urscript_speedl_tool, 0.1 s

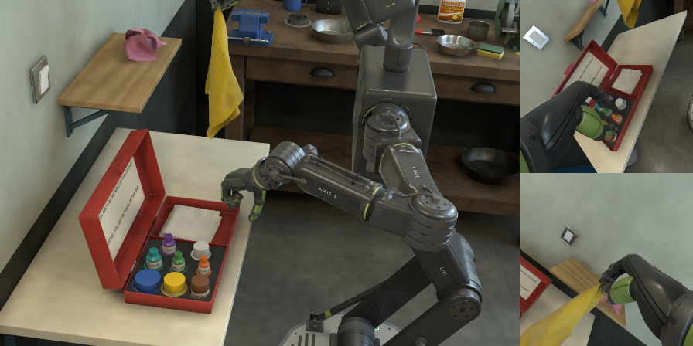R -71 607 1732, -48 88 -2, -87 -48 -5, 0, tips 17 45 122, 23 57 125, 6 53 124, -10 43 56, -22 42 51. L 7 911 1296, -7 100 6, 71 10 -70, 40, tips 15 -19 124, 24 -74 125, 6 -75 125, -10 -40 66, -22 -39 60. Base. Camera 1965, 3 53 85, 100 -5 0

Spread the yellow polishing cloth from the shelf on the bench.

speedl(in_tool([-0.022, -0.040, 0.075, 0.20, 0.02, -0.05]), a=5) # right
rq_move(255) # right
set_thumb([0.000, 0.000, 0.000]) # right
set_index([0.000, 0.000, 0.000]) # right
set_middle([0.000, 0.000, 0.000]) # right
set_ring([0.000, 0.000, 0.000]) # right
set_little([0.000, 0.000, 0.000]) # right
speedl(in_tool([0.000, 0.000, 0.000, 0.00, 0.00, 0.00]), a=5) # left
rq_move(149) # left
set_thumb([0.000, 0.000, 0.000]) # left
set_index([0.000, 0.000, 0.000]) # left
set_middle([0.000, 0.000, 0.000]) # left
set_ring([0.000, 0.000, 0.000]) # left
set_little([0.000, 0.000, 0.000]) # left
set_base([0.000, 0.000, 0.00])
